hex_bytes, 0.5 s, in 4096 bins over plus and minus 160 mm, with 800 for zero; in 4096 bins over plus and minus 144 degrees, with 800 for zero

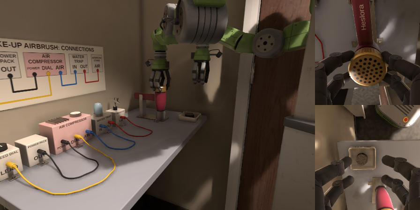R 211 97 908, 0 100 0, -46 0 -89, 46, tips 18 -32 146, 18 31 146, -18 31 146, -18 -31 146. L 15 139 949, 0 100 0, 58 0 81, 39, tips 19 28 145, 18 -28 145, -18 -28 146, -18 28 146. Base. Camera 1107, 0 23 97, 100 0 0

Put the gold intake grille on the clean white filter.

7FD8047FA800800800A248008008008008008008008008008008008008007F5808803800A3ECE2800800800800800800800800800800800800800800800
